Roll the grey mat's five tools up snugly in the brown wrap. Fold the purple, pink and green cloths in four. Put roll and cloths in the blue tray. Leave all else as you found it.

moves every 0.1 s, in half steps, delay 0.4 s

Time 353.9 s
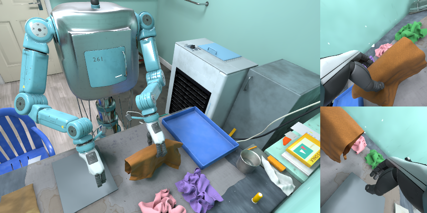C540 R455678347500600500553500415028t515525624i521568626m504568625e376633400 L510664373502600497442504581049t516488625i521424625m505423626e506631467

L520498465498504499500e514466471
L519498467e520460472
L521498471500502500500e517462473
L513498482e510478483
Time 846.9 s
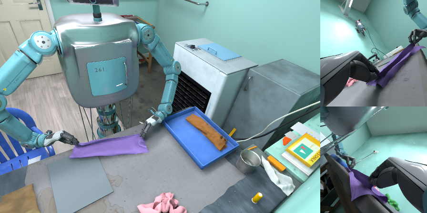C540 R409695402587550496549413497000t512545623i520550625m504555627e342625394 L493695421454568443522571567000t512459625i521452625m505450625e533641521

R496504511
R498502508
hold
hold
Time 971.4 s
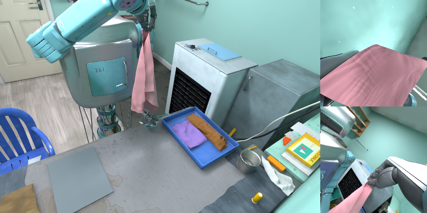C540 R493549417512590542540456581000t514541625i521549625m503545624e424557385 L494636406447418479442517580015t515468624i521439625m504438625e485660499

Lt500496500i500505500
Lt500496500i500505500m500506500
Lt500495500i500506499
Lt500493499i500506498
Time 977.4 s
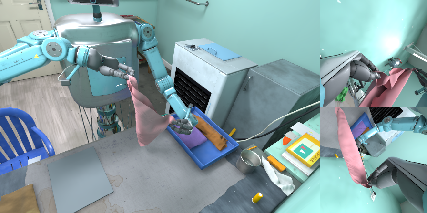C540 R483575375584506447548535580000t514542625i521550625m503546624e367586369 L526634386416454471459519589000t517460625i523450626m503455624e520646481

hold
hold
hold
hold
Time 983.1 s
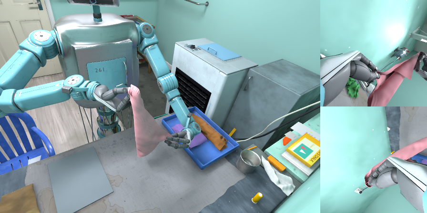C540 R486581364573433488559571461000t514542624i521550625m503546625e368608372 L523646375408473471465521591000t517460625i523450626m503456624e522632461

R489508499468514500500 L502496505499500493500
R489508499466514499500 L501498507499502493500
R489508499466514499500 L501498507500502491500
R488510500468514500500 L501498507500502491500
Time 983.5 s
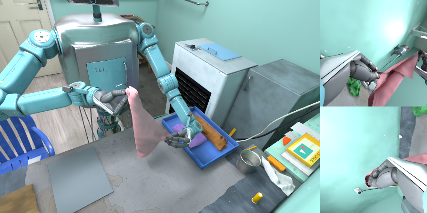C540 R485583364572431498554558440000t514542624i521550625m503546625e368613374 L522646375407478472467523592000t517459625i523450626m503456624e523634463

R488510500468514500500 L501496507500502491500
R487508499468514500500 L498498508500502491500
R484510500467514502500 L498498508499502490500
R484510500469514503500 L500496509500500488500
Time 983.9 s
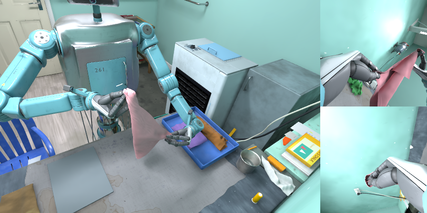C540 R482584364573432508547541422000t514543624i521550625m503546625e367617376 L522645377405484472469524592000t517459625i523450626m503456624e524636466

R484510500469514503500 L500496509500500488500
R484508500467512502500 L498496508500502488500
R484510500469512503500 L496496507500502488500
R488508500480508503500
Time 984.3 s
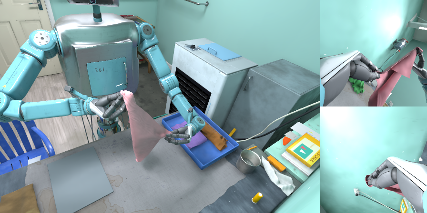C540 R480586365574435515539524411000t514543624i521550625m503546625e366620378 L522645378404489474472526592000t517459625i523450626m504456624e525637469

hold
hold
hold
hold
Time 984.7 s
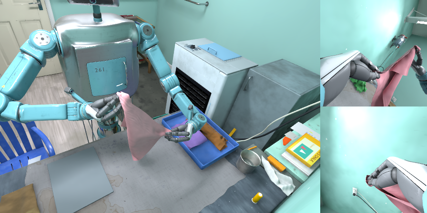C540 R476589365578442523529501404000t514543624i521550625m503546625e363621379 L522644380403499474475529592000t517459625i523450626m504456624e527638473

hold
hold
hold
hold
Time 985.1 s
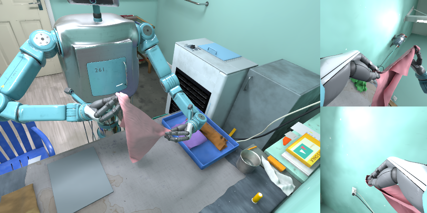C540 R476589365579443524528498404000t514543624i521550625m503546625e362621380 L522644380403499474475529592000t517459625i523450626m504456624e527639473

hold
hold
hold
hold
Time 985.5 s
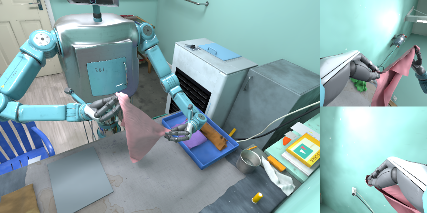C540 R476589365579443524528498404000t514543624i521550625m503546625e362621380 L522644380403499474475529592000t517459625i523450626m504456624e527639473

hold
hold
hold
hold
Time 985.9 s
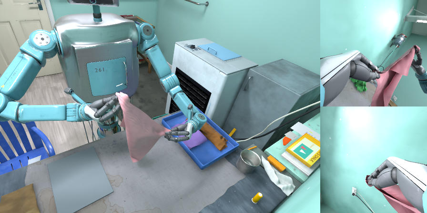C540 R476589365578443524528498404000t514543624i521550625m503546625e362621380 L522644380403499474475529592000t517459625i523450626m504456624e527639473

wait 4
R496502500496502507500 L500498500499500497500
R492504498493504512500 L499498502500502496500
R487508499489504519500 L498496503501502494500
R484512500487504523500 L497494505500502491500
R478512502484506525500 L496494507500502488500
R477514501483506527500 L496492507501502487500
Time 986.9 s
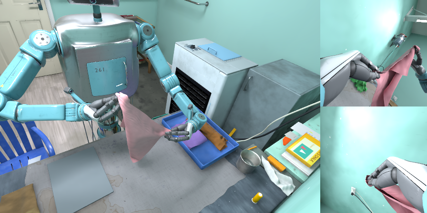C540 R475589365580444524527498404000t514543624i521550625m503546625e362620380 L522644380403500474476530592000t517459625i523450626m504456624e527639473

R474514501481506526500 L495492509501502487500
R473516503481506526500 L495490509499502486500
R470516504481504526500 L494488510497502485500
R469516503480504523500 L494488510495500484500
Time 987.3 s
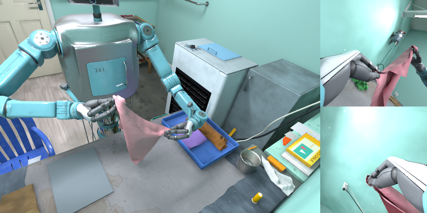C540 R472593365589462525524492403000t514543624i521550625m503546625e355614379 L521644382403507476480531593000t517459625i523450626m504456624e528639475

R468516505478504522500 L493488512496500482500
R468518505478504522500 L490488513495500481500
R465520505477502524500 L488484514493500480500
R462520506477502524500 L483484514494500478500m501505497
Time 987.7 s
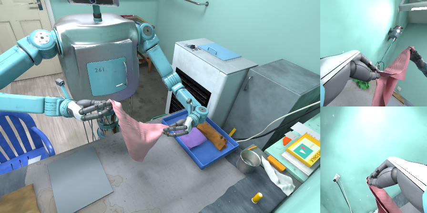C540 R466597366595483526523483404000t514543624i521550625m503546625e346607381 L520642384404518477484534593000t516459625i523449626m504456624e530639479

R458520509477502521500 L481484513492500477500
R457520510475502520500 L480482512490500476500
R455520511475502520500 L475480511489500475500e516496525
R453520510476500519500 L473480512488500473500e515496527
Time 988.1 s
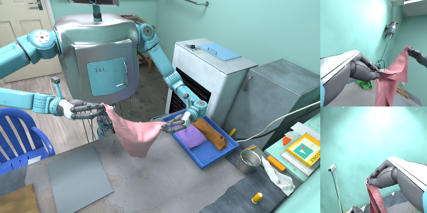C540 R459602367597504524524472407000t514543624i521550625m503547625e338600384 L518639386408530476489540591000t516459625i523449626m504456624e532640483

R452522512474498518500 L472480514488498473500
R451524514474496518500 L470478513487498474500
R448522514473494515500 L469478515485498473500
R450522515475494511500 L472482514487498474500
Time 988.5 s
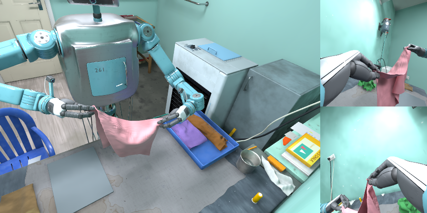C540 R449606369595522520528459413000t514543624i521550625m503547625e329594391 L513636389415545473497547588000t516458625i523449626m503457624e534640489

R469514510484494507500 L481488510491500483500
hold
hold
hold
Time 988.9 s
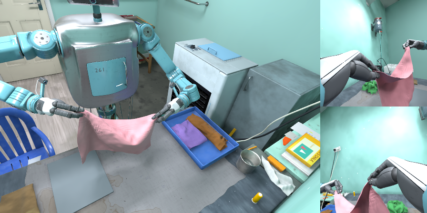C540 R438612371592537517535447423000t513544624i521550625m503547625e322586399 L507632391426558466506556583000t516458625i523449626m503457623e537639494

hold
hold
R500500500
hold
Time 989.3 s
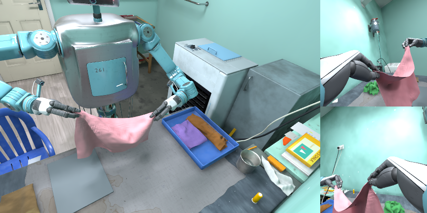C540 R436613372590539517538445426000t513544624i521550625m503547625e320584401 L506631392429561465509557581000t516458625i523449626m503457623e537639495

hold
hold
hold
hold
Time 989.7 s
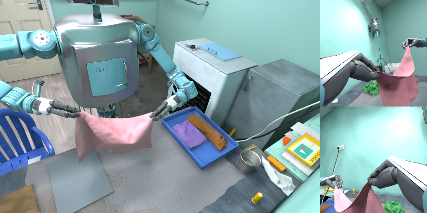C540 R436613372590539517538445426000t513544624i521550625m503547625e320584401 L506631392428561465509557581000t516458625i523449626m503457623e537639495

hold
hold
hold
hold
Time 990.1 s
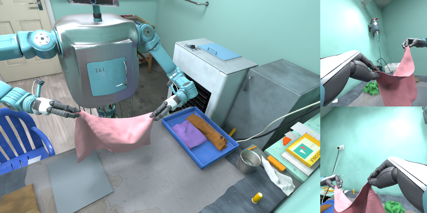C540 R436613372590539517538445426000t513544624i521550625m503547625e320584401 L506631392428561465509557581000t516458625i523449626m503457623e537639495

hold
hold
hold
hold
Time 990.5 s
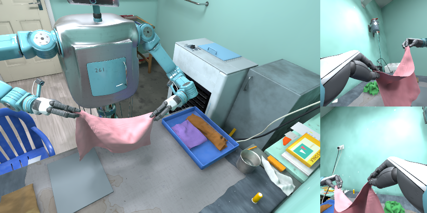C540 R436613372590539517538445426000t513544624i521550625m503547625e320584401 L506631392428561465509557581000t516458625i523449626m503457623e537639495

hold
hold
hold
hold
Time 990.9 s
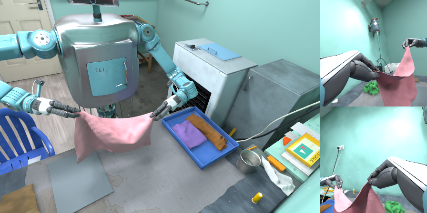C540 R436613372590539517538445426000t513544624i521550625m503547625e320584401 L506631392428561465509557581000t516458625i523449626m503457623e537639495

hold
hold
hold
hold
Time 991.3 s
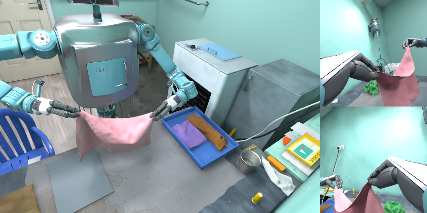C540 R436613372590539517538445426000t513544624i521550625m503547625e320584401 L506631392428561465509557581000t516458625i523449626m503457623e537639495

hold
hold
hold
hold
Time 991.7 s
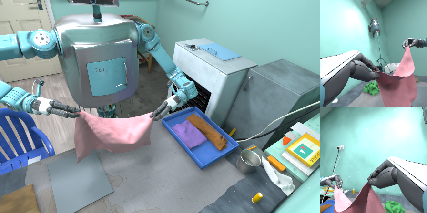C540 R436613372590539517538445426000t513544624i521550625m503547625e320584401 L506631392428561465509557581000t516458625i523449626m503457623e537639495

hold
hold
hold
hold
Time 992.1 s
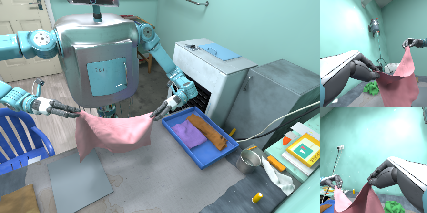C540 R436613372590539517538445426000t513544624i521550625m503547625e320584401 L506631392428561465509557581000t516458625i523449626m503457623e537639495

hold
hold
hold
hold
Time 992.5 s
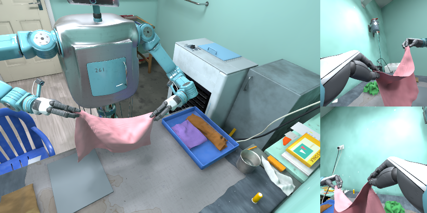C540 R436613372590539517538445426000t513544624i521550625m503547625e320584401 L506631392428561465509557581000t516458625i523449626m503457623e537639495

hold
hold
hold
hold
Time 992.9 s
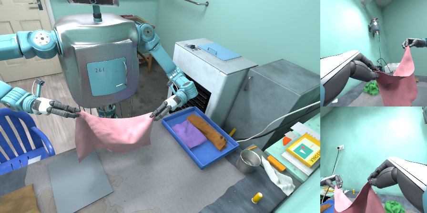C540 R436613372590539517538445426000t513544624i521550625m503547625e320584401 L506631392428561465509557581000t516458625i523449626m503457623e537639495

hold
hold
hold
hold
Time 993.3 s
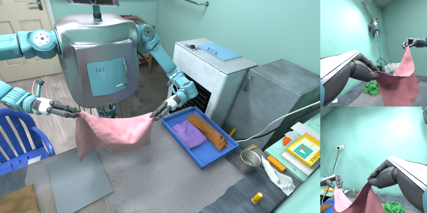C540 R436613372590539517538445426000t513544624i521550625m503547625e320584401 L506631392428561465509557581000t516458625i523449626m503457623e537639495

hold
hold
hold
hold
R491506508495498502500 L494500506497498496500
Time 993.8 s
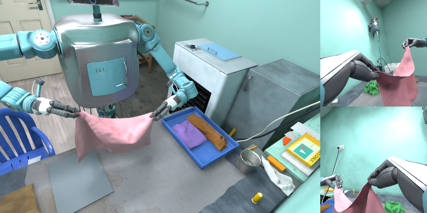C540 R436613372590539517538445426000t513544624i521550625m503547625e320584401 L506631392428561465509557581000t516458625i523449626m503457623e537639495

R480510516490494501500 L489500515495496493500
R475514520487492502500 L486502520494496490500
R475516520488492505500 L488500521492498489500
R475516520488492505500 L488500521492498489500
R475516520489490503500 L486500520492498491500
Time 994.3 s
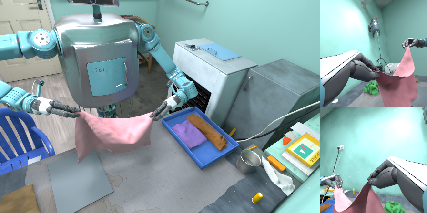C540 R435614373590540517538444427000t513544624i521550625m503547625e320583402 L505631392429561464509558581000t516458625i523449626m503457623e537639496

R474516522487490502500 L486500520493498492500
R474516522486490504500 L486500520493498492500
R475514520488492505500 L486500520492496489500
R475514520489492503500 L486500520492496489500
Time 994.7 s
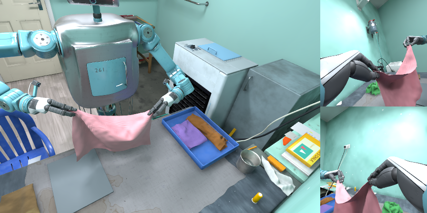C540 R430617377588544518544439434000t513544624i521550625m503547625e318580405 L503631396435564459512561578000t516458625i523449626m503457623e537640501

R475514520489490503500 L486500520492498491500
R473516519486490504500 L486500520492498491500
R475516520486490504500e496492511 L488500521492498489500
R474516522488492505500e494490515 L488500521494498490500
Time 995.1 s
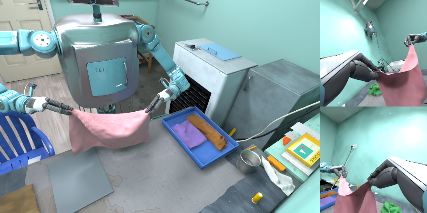C540 R424620382586547520549434443000t513544624i521550625m503547625e317576408 L500632401441566455514564575000t516458625i523449626m503457623e537640507

R474514522489492503500 L486502520493498492500
R475516520489490503500 L486502520492496491500
R476514519489490503500 L487500518492496491500
R479512518489492503500 L489498515493498492500
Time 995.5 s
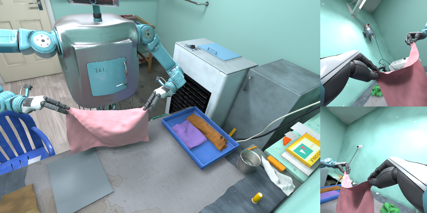C540 R419624386583551521554431453000t513544624i521550625m503547625e316574410 L498632405447568450518568572000t516458625i523449626m503457623e537640512

R487508511 L492500509
hold
hold
hold
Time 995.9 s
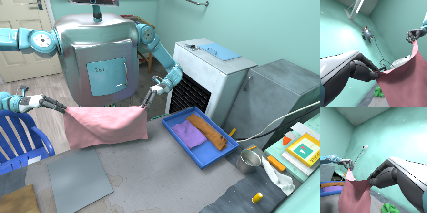C540 R413627391581555522559429462000t513544624i521550625m503547625e316571412 L495632409453568444521570568000t516458625i523449626m503457623e536640517

hold
hold
hold
hold
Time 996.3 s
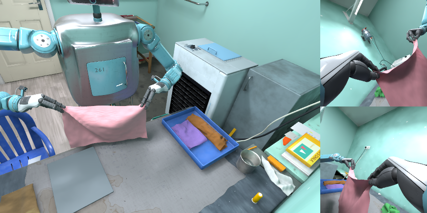C540 R411628392580556522560428465000t513544624i521550625m503547625e316570413 L495632410454568443522571567000t516458625i523449626m503457623e536640519

hold
hold
hold
hold
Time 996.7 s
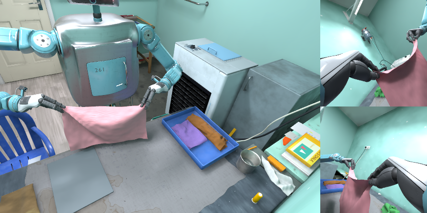C540 R411628392580556522560428465000t513544624i521550625m503547625e316570413 L495632410454568443522571567000t516458625i523449626m503457623e536640519

hold
R497502514 L497502517
R494506531 L494506531
R491508541 L492508539
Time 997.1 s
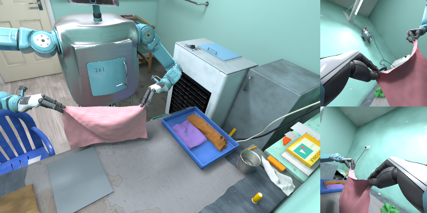C540 R411628392580556522560428465000t513544624i521550625m503547625e316570413 L495632410454568443522571567000t516458625i523449626m503457623e536640519

R491508541 L492508539
R492510539 L492510539
R493512537 L492512539
R493512537 L490512538
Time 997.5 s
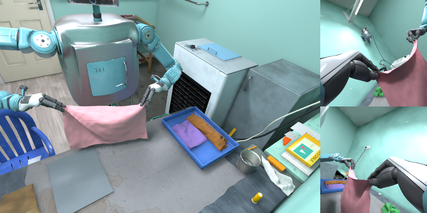C540 R411629395580556522560428465000t513544624i521550625m503547625e315570413 L494632413454568443522571567000t516458625i523449626m503457623e536639522

R493514537 L490512538
R491516536 L492516539
R492516535 L493518537
R494516531 L492516535e497474537
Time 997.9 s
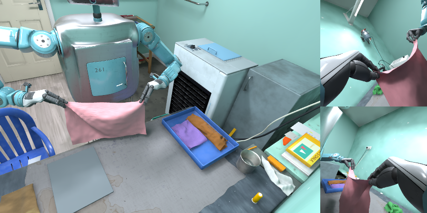C540 R409631403580556521560428465000t513544624i521550625m503547625e315568415 L492634421454568443522571567000t516458625i523449626m503457623e535636532

R496516528 L494516531
R496510519499498502500 L496510519
hold
hold
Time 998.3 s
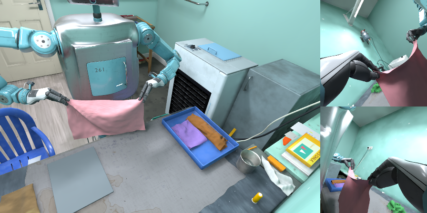C540 R407634411580556521560428464000t513544624i521550625m503547625e315569415 L491638429454568443522571567000t516458625i523449626m503457623e534631541

hold
hold
hold
hold
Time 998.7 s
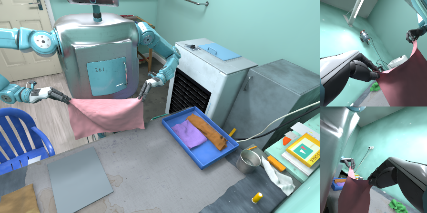C540 R407636415580557522560428465000t513544624i521550625m503547625e315569414 L490640434454568443522571567000t516458625i523449626m503457623e533628546

hold
hold
hold
hold
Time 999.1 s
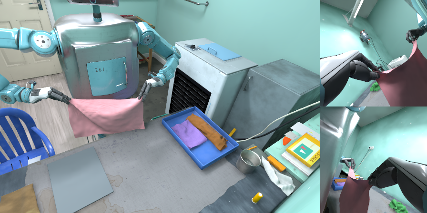C540 R407636415580557522561428465000t513544624i521550625m503547625e315569414 L490640434454568443522571567000t516458625i523449626m503457623e533628546

hold
R499512497 L499508502
R501524494 L498518503
R503528490 L501522498
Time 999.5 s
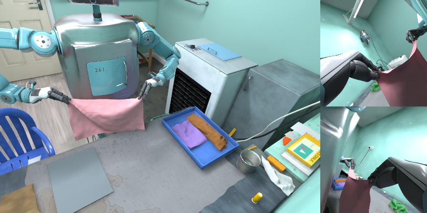C540 R407636415579557522561428465000t513544624i521550625m503547625e315569414 L490640434454568443522571567000t516458625i523449626m503457623e533628546

R504526484 L503520490
R505520480 L505518480
R505518475 L507516472
R505516475 L507514467
